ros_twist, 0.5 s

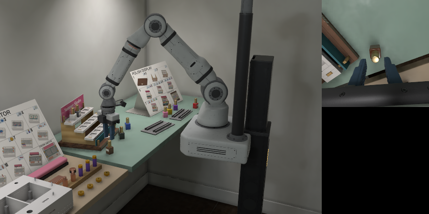R 524 162 92, 0 0 -100, -90 44 0, 34. Camera -242 1734 807, 29 -90 -31, -95 -31 1

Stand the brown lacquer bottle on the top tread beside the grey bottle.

twist: {linear: {x: 0.000, y: 0.000, z: -0.033}, angular: {x: 0.00, y: 0.00, z: 0.00}}
gripper: {position: 0.034}
